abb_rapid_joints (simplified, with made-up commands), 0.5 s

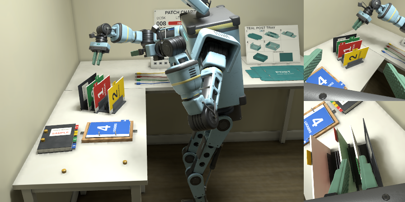R joints 80 30 -51 73 -93 78 -34, 608 -138 1098, 22 60 -77, 93 -37 -2, 19. L joints 29 51 34 136 -71 83 -7, 322 287 1284, 54 -78 -32, -83 -55 -5, 110. Torso joints 508. Base. Camera 317 1637 1692, -1 -90 -43, -100 3 -2
T_ROB_R: MoveAbsJ [79.8,29.8,-51.4,73.3,-93.2,78.0,-33.6], v10, fine, tool0;
T_ROB_R: g_MoveTo 18.9;
T_ROB_L: MoveAbsJ [28.5,51.4,34.2,136.0,-71.2,83.0,-7.1], v10, fine, tool0;
T_ROB_L: g_MoveTo 110.0;
Set_torso [507.7];
Set_base [0.0,0.0,0.0];

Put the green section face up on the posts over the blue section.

T_ROB_R: MoveAbsJ [76.4,30.6,-53.6,73.1,-95.2,76.3,-37.1], v150, fine, tool0;
T_ROB_R: g_MoveTo 32.0;
Set_base [0.0,0.1,0.0];
